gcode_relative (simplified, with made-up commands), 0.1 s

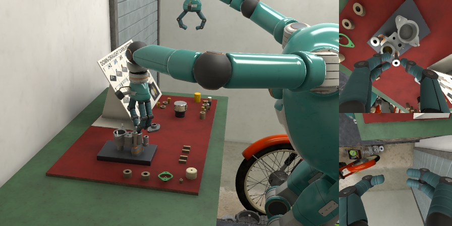R 540 -526 297, 1 0 -100, 100 1 1, 42, tips 0 -30 129, 12 29 130, -12 29 130. L 599 217 115, 0 0 -100, 74 -68 0, 20, tips 0 19 145, 12 -18 147, -12 -18 147. Base. Camera 304 1259 610, 17 -91 -39, -98 -19 2

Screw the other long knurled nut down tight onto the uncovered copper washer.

T1 G91 G1 X0.0 Y0.0 Z0.0 A0.0 B0.0 C0.0 S42.0
T2 G91 G1 X-0.9 Y0.4 Z-0.2 A0.0 B0.0 C12.2 S20.4
